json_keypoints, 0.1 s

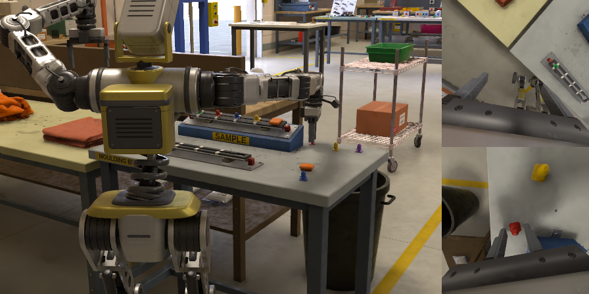R 547 -499 24, 0 0 -100, -98 20 0, 36. L 449 275 313, 0 0 -100, 0 -100 0, 110. Base. Camera -1485 -315 569, 96 7 -27, 7 -100 -2
{"right": {"points": [547.1, -498.9, 144.1, 574.1, -504.4, 24.0, 519.5, -492.9, 24.2]}, "left": {"points": [448.4, 274.8, 432.5, 448.6, 209.8, 312.6, 448.5, 339.8, 312.5]}, "base": [0.0, 0.0, 0.000]}

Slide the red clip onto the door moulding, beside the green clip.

{"right": {"points": [547.1, -499.0, 144.0, 556.6, -500.8, 24.0, 537.0, -496.7, 24.1]}, "left": {"points": [448.7, 274.6, 432.4, 448.8, 209.5, 312.4, 448.7, 339.5, 312.4]}, "base": [0.0, 0.1, 0.000]}
